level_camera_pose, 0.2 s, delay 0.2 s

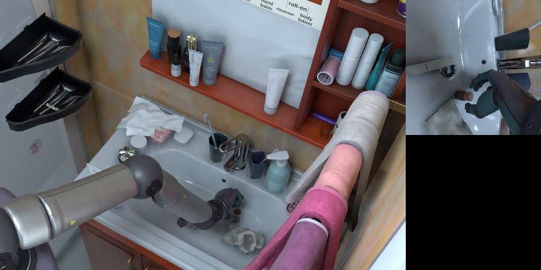R 166 1487 814, 57 82 1, -1 0 100, 37, tips 14 21 125, 23 73 125, 6 73 126, -10 40 66, -22 39 59. Camera 1542, 3 80 60, 100 -4 0
R542872454557582501499500600037t500500500i500500500m500500500r500500500l500500500

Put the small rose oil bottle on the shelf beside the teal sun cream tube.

R544874454557582501499500600037i501500500
